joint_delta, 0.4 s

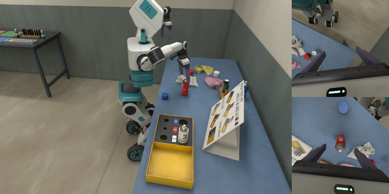R joints -5 124 29 132 -59 74 44, 344 -270 163, 21 3 -98, -12 99 0, 119. L joints 158 67 -120 111 -54 114 -118, 314 343 258, 0 0 -100, -31 95 0, 128. Torso joints 279. Base. Camera -90 -1537 888, 9 82 -57, 99 -12 -1

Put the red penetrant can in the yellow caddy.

R458504484521454451520493 L500500500500500500500500 B500500500
